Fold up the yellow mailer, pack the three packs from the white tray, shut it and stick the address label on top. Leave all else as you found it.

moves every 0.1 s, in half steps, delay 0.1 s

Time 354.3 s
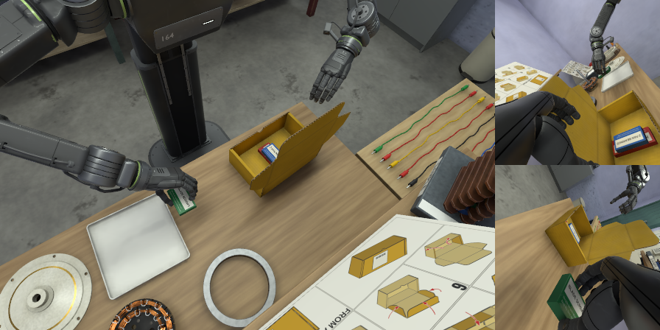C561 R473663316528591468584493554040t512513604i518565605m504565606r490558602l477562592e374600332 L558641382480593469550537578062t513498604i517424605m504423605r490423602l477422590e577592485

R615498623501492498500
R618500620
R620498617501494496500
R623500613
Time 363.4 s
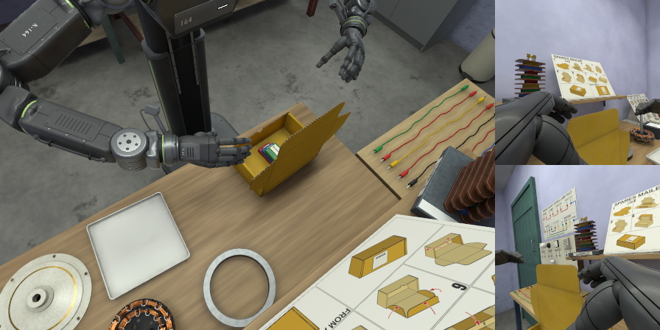C561 R501629335568545557573458446081t512489603i518589604m503590606r490590602l476588586e385610347 L560620382438552442465548580081t513510603i518411604m504411605r490410603l476413586e586596499

R535476496563530485500 L478454455495468559500e481640463
R542476493568532484500 L478448448493462565500e468666445
R547482487565532484500 L478446445492458572500e453678419
R551492477556526487500 L479444441491456573500e441670393
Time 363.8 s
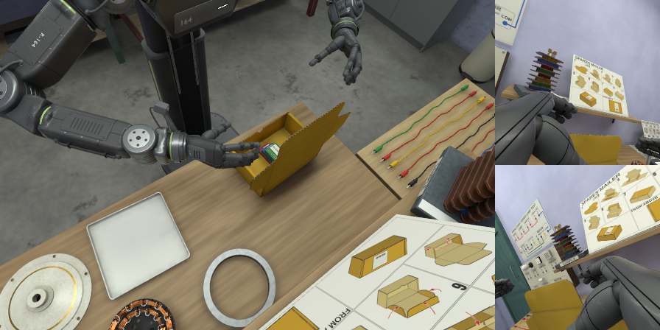C561 R507625334581519556559476423081t512489603i518589604m503590606r490590602l476588586e387619349 L555612373435532430439533572081t513510603i518411604m504411605r490410603l476412586e584615493

R555502465537518490500 L478450432492458566500
R560514454522512495500 L477460418492466556500
R563524443510506498500e573536478 L477478400495476537500
R559526445e572534482 L476492386496486523500
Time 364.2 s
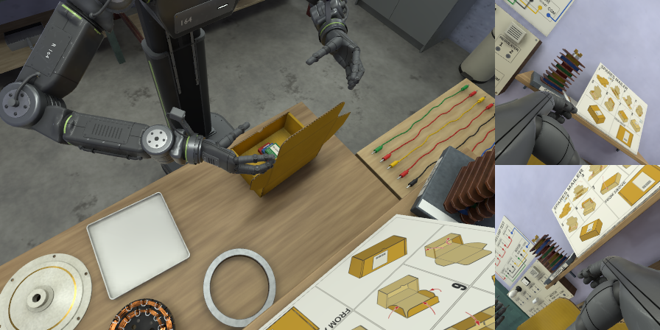C561 R516624328587500549549494413081t512489603i518589604m503590606r490590602l476588586e395627348 L552604362445507417417508555081t513510603i518411604m504411605r490410603l476412586e575639475

R542520462e552524488 L475504377498492512500
Re528512495 L477516384
R507502495 L481532416
L486542454
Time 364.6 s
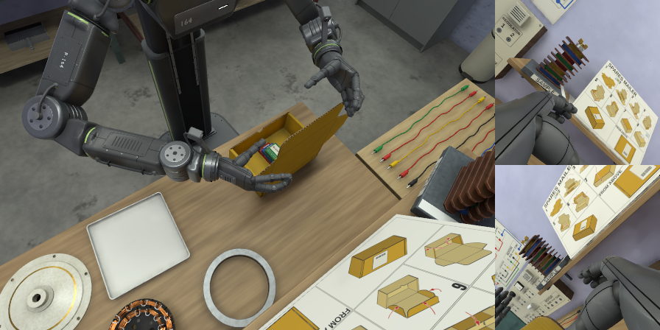C561 R523627321588498548548495412081t512489603i518589604m503590606r490590602l476588586e404632345 L549604343450500413413499550081t513510603i518411604m504411605r490410603l476412586e566646453

L492540485497498497500
L492532504495498496500
L488522514494500495500
L483516520494500495500
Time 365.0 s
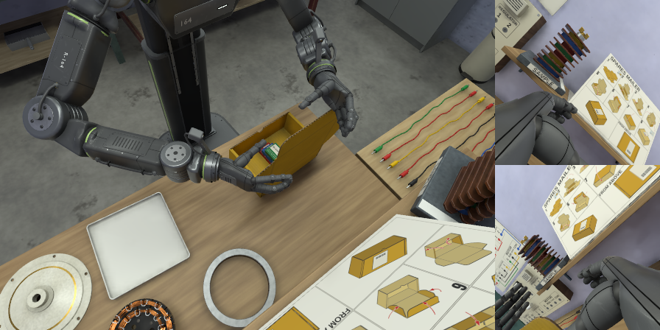C561 R523627320588499548548495412081t512489603i518589604m503590606r490590602l476588586e404632345 L547610337451499413413500549081t513510603i518411604m504411605r490410603l476412586e561649450

L478514526491500492500
L476516532488500493500e477526530
L473518535485500493500
L471526538484500491500
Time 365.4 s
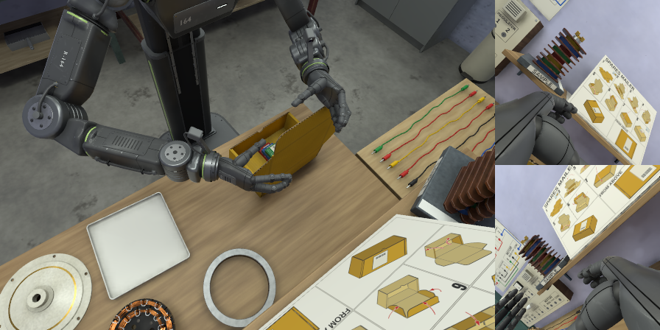C561 R523627321588499548548495412081t512489603i518589604m503590606r490590602l476588586e404632345 L544611341451499413413507549081t513510603i518411604m504411605r490410603l476412586e559652453

L468536541479502490500
L468548544476502491500
L472564539474502494500
L477574533471502494500
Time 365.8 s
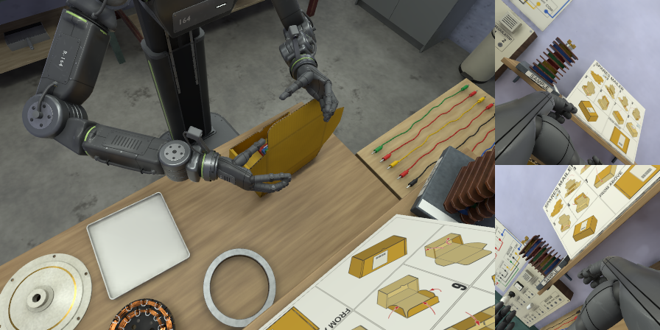C561 R523627321588499548548494412081t512489603i518589604m503590606r490590602l476588586e404632345 L538613348451499413414518548081t513510603i518411604m504411605r490410603l477412586e555656460

L481566529469502490500
L481556526472502487500
L485544521478502489500
L494522510487502497500
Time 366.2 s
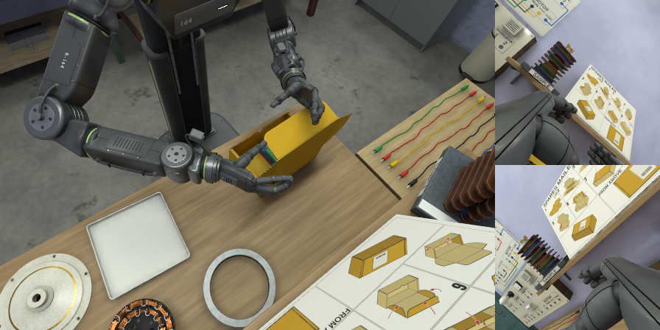C561 R524628320588499548548495412081t512489603i518589604m503590606r490590602l476588586e404632345 L535624352450490414416529546081t513510603i517411604m504411605r490410603l476412586e540665469

L506480500504502508500
L518444500517502517500e589466484
L541426519523500522500e628444497
L566432545525500521500e636430525
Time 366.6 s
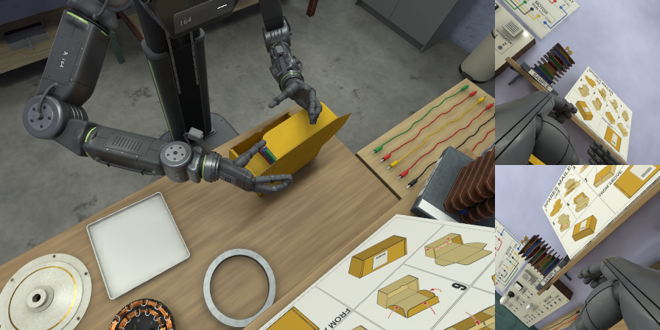C561 R523627320588499548548495412081t512489603i518589604m503590606r490590602l476588586e404632345 L535623353450489414416528546081t513510603i517411604m504411605r490410603l476412586e540665469

L592452567520500517500e623422564
L609472578515500513500e606418592
L618486583511502509500
L619498573509504508500
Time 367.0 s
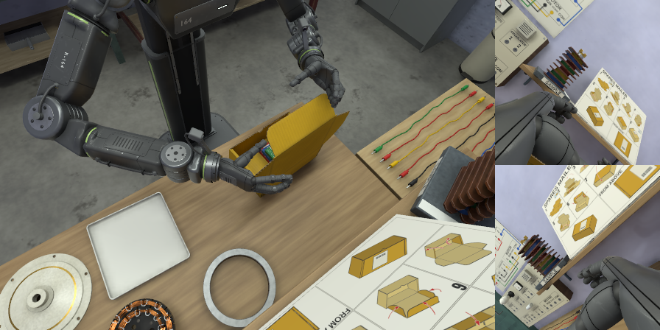C561 R523627320588499548548495412081t512489603i518589604m503590606r490590602l476588586e404632345 L548615361451495413414514548081t513510603i517411604m504411605r490410603l476412586e561653477

L610520540509512505500
L599542500507522504500
L589566462507530504500
L578572448506532502500
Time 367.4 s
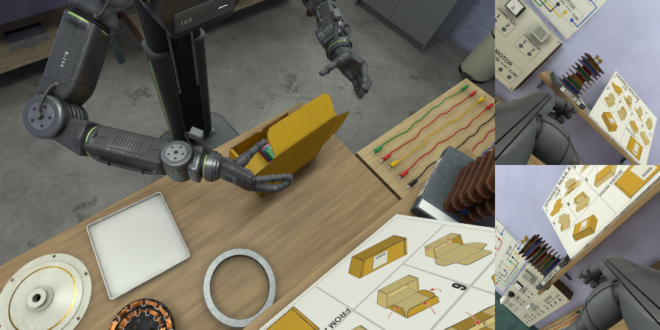C561 R523627321588499548548495412081t512489603i518589604m503590606r490590602l476588586e404632345 L566618369445497416416508554081t513510603i517411604m504411605r490410603l476412586e573639490

L555552460504522501500
L531528482
hold
hold
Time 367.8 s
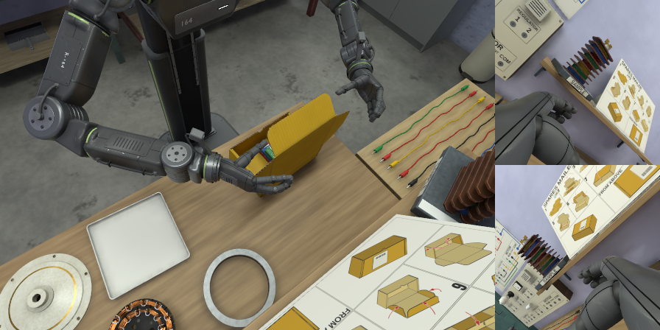C561 R524628320588499548548495412081t512489603i518589604m503590606r490590602l476588586e404632345 L576627362434498425425505566081t513510603i517411604m504411605r490410603l476412586e581628484

hold
hold
hold
hold
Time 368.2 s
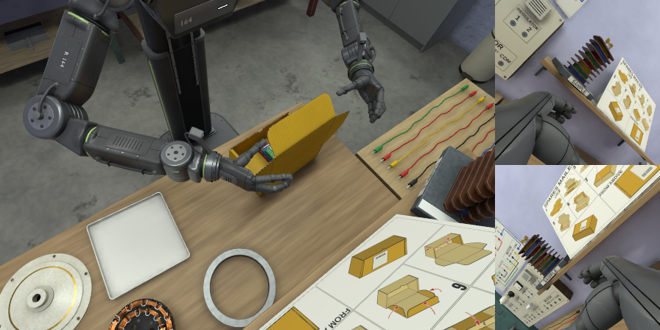C561 R523627320588499548548495412081t512489603i518589604m503590606r490590602l476588586e404632345 L576627362434499425425505566081t513510603i517411604m504411605r490410603l476412586e581627484

hold
hold
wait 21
R497534503 L494534500
R498570506e518568544 L492570501501502498500
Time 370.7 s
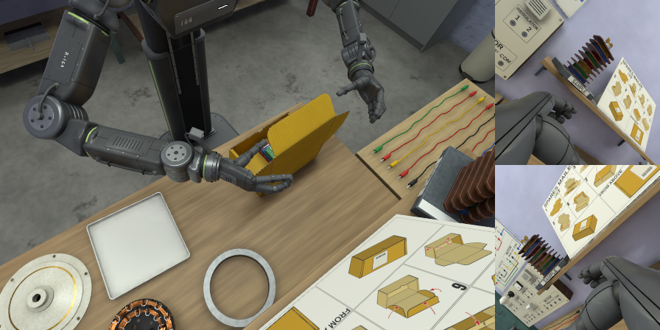C561 R524627320588499548548495412081t512489603i518589604m503590606r490590602l476588586e404632345 L576627362434499425425505566081t513510603i517411604m504411605r490410603l476412586e581627484

R499602507e527592564 L490600499
R501606508e532592568 L490606499
R506580515502498501500e528564550 L483580496501504498500
R512546520502494501500e523534525 L475544492503506500500
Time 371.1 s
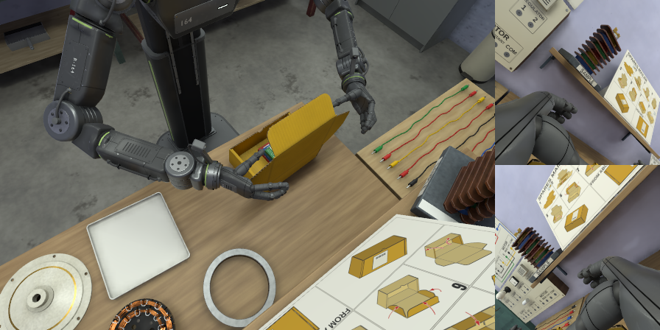C561 R524640321588499548548494412081t512489603i518589604m503590606r490590602l476588586e407643353 L575640361433499426426505567081t513510603i517411604m504411605r490410603l476412586e578634483

R509516526 L471516494501506498500
R504506529 L470504501500504500500
R496500530 L471500510
R491500532 L470498514500500500500
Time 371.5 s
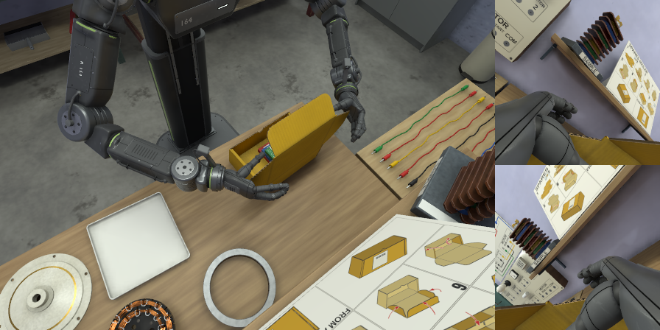C561 R525646325587499550550495414081t512489603i518589604m503590606r490590602l476588586e409648357 L571646360431500428428505569081t513510603i517411604m504411605r490410603l476412586e576637481

R491498532500508500500 L469498516500492500500
R494498532500516500500 L467500514500484500500
R495500535500524497500 L466500513499476502500
R496498539500530497500 L463500510497470503500
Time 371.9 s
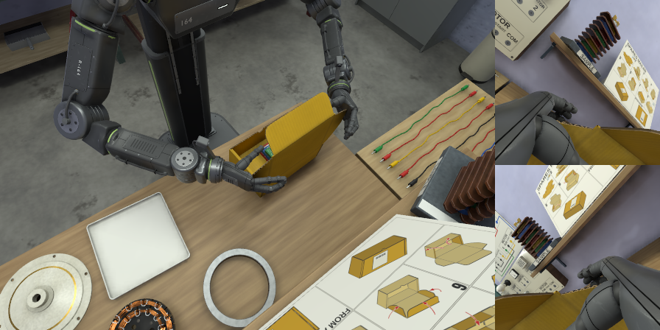C561 R524646329588499547547496412081t512489603i518589604m503590606r490590602l476588586e406648358 L566646363433500425425505566081t513510603i517411604m504411605r490410603l476412586e573640484

R502498544501536496500 L456498505497464503500
R511498546503540497500 L454500498496458502500
R518500541503544497500 L457502492495454503500
R523500538503548497500e540546539 L462502486496450505500e307594450
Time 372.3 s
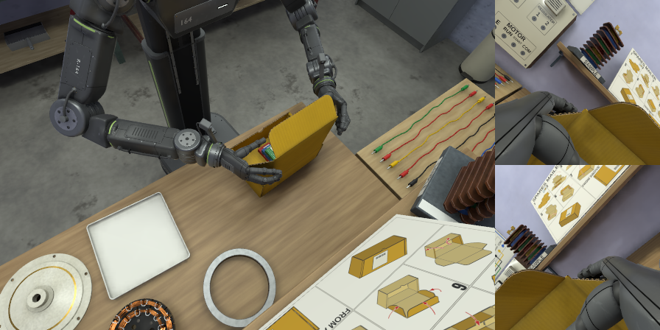C561 R524646334595499530530495405081t512489603i518589604m503590606r490590602l476588586e404648361 L561646364448500415415506552081t513510603i517411604m504411605r490410603l476412586e556655487

R528500529504550495500 L471502481496448505500e300574434
R529498522504550495500 L480500478496448505500
R527498512503550497500 L488500480496448505500
R522498505503546497500 L493500481497450503500i500504502e319504408
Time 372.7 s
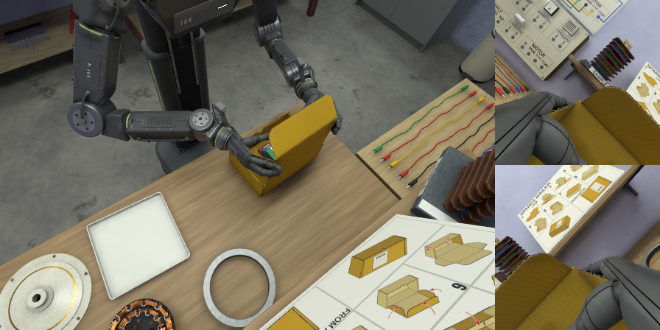C561 R528646338600498503503496400081t512489603i518591603m503590606r490590602l476588586e410656367 L557646361472498404404505528081t513510603i518407603m504411605r490410603l476412586e526668478

R517498501500536497500 L497502485497462503500i500506502
R512500502500518497500i500495502 L498502490499480502500i500507503
R493508502500488500500 L499508507499514502500i500508503e557502532
R474518499499456502500i500494502 L503518524500544500500i499508503
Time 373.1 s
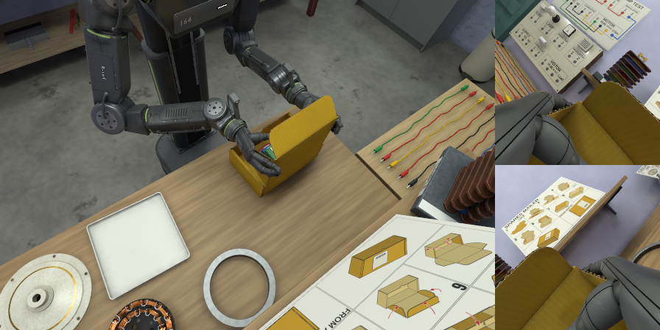C561 R530646337598497482482496402081t512489603i518592603m503590606r490590602l476588586e419662375 L557646359494497400400504505081t513510603i518408603m504411605r490410603l476412586e504669468

R454522493499438502500 L516522543501562498500
R437520481499434502500i499495502 L535522558504566498500
R422512463499442502500i500501500 L557514572504558498500i499504501
R410506448499454502500i500502499 L577504580503546500500i500498499
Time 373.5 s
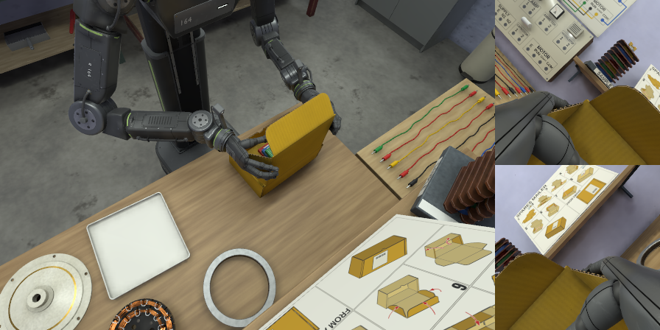C561 R525649337600497509508496400081t512489603i518586605m503590606r490590602l476588586e406655368 L558649364468498405405505532081t513510603i518415605m504411605r490410603l476412586e532666483

R408502433497468503500i500503499 L592498577503532500500i500496499
R415504421500482503500e484518547 L601496566i500495498
R439502407500494503500 L605494536500506500500i500497499
R467500402500502500500 L603496508500498500500
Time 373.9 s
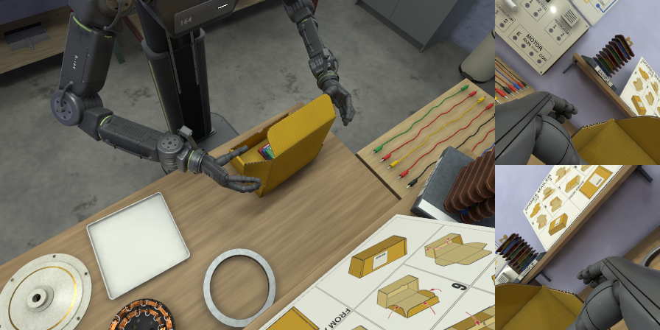C561 R511650328595498530530495405081t512489603i518588605m503590606r490590602l476588586e397653373 L571650376449499414414505551081t513510603i517412605m504411605r490410603l476412586e558649497

R486498423500506500500 L578496495500494500500
R496498455 L545496493
hold
hold
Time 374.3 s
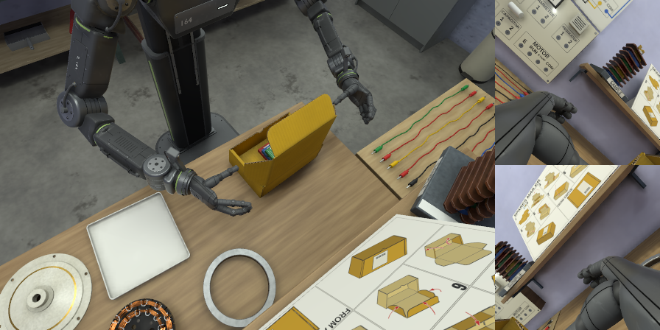C561 R507650314596498529529496404081t512489603i518589604m503590606r490590602l476588586e401654372 L585650376450499414414505550081t513510603i517411604m504411605r490410603l476412586e565644496

hold
hold
hold
hold
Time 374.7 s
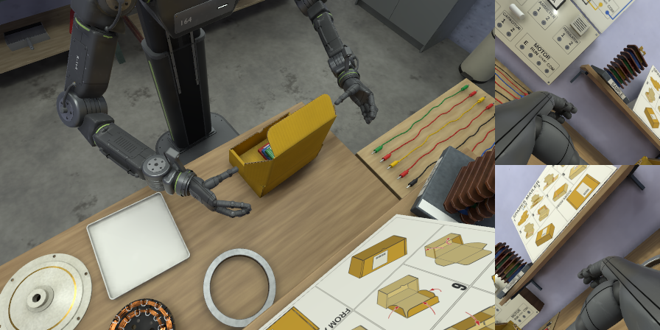C561 R507650314596498528528496404081t512489603i518589604m503590606r490590602l476588586e401654371 L585650376450499413413505550081t513510603i517411604m504411605r490410603l476412586e565644496

R500498503
L497500500
hold
hold
hold
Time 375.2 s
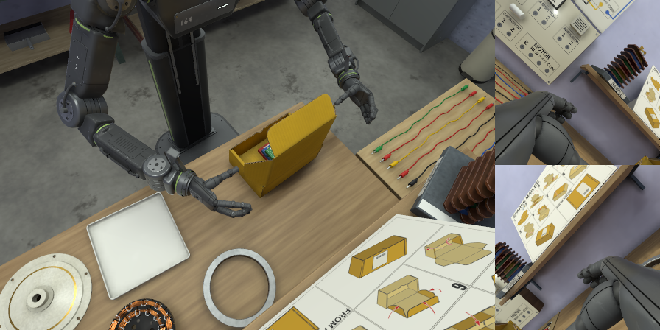C561 R507650314596498528528496404081t512489603i518589604m503590606r490590602l476588586e401654371 L585650376450499413413505550081t513510603i517411604m504411605r490410603l476412586e565644496

R499500502 L499498502
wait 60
R516498493t500502501i500498501m500498500r500498500l500498501 L503498481497500500500t500494501i500506501m500503500r500502500l500502501
R533496489498500499500t500505501i500495501m500495499r500495500l500497502 L501496464t500491501i500509501m500506500r500505500l500504502
R541498503498498499500m500495500 L485496459497502500500i500508501l500503502
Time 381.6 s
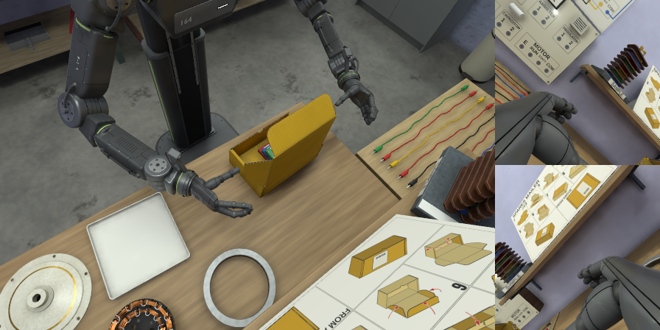C561 R508650314596498528528495404081t512490603i518588605m503589606r490589602l476587586e401654371 L585650375450498413413505550081t513507604i517414605m504412605r490411603l476413586e565644495

R539498528498496499500t500505501i500495500m500496500r500496500 L462498468500504500500t500494500i500506500m500506500r500503499
R526500550500492500500i500495500m500495500r500496500l500497502 L445498485500508500500t500495500i500506500m500506500r500503499
R515498560500490500500i500495500m500495500r500495500l500496502 L438498500500510500500t500494500i500506500m500506500r500504500l500503501
R513498563500488500500i500495500m500495500 L436498501500512500500t500493500i500506500m500505500r500505500l500504502
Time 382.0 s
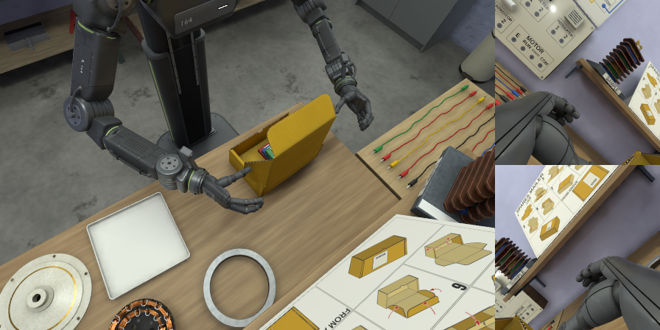C561 R514650318595498531530495405074t512496605i517581605m503582605r490583602l476584588e405655369 L580650370448498415415505552065t513499604i517423605m504420605r490417602l476416588e565647491

R517500561500486500500t500501500i500495500m500495500r500495500l500497501 L437500497500512500500t500494500i500506500m500505500r500506500l500503501
R525500557500484500500t501501499i500495500m500495500r500495500l501497501 L439500488501516498500t500494500i500506500m500505500
R533500551500480500500t501501499i500495500m500495500 L441500480501520498500t500495500i500506500m500505500r500505500l501502501
R541498545499478502500t501502499i500495500m500495500r500495500l500495502 L445500469500522497500t499496500i500505500m500505500r500505500l500505502
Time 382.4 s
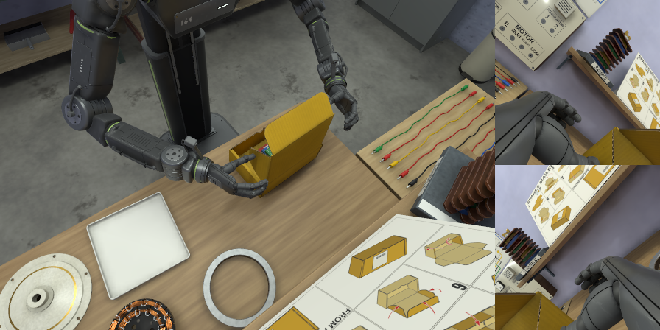C561 R517650327593498538538495408064t512499605i517575605m503576605r490577602l477579590e404655370 L570650369442498419419505558049t513490604i517430605m504426605r490423602l476420589e564647491

R545498540499480502500t500504500i500495500m500495500r500495500l500490502e531498476 L451500464498520499500t500497500i500505500m500505500r500505500l500511502
R545498533499482502500t500505500i500495500m500495500r500495500e533498476 L458500460501518498500t500497500i500505500m500505500r500505500
R543500526500486500500t500505500i500495500m500495500r500495500e535500480 L464498462501516498500i500505500m500505500r500505500l500506500
R541502519500486500500t500504500i500495500m500495500r500495500l500496500 L473498464501514498500t500498500i500505500m500505500r500505500l500506500
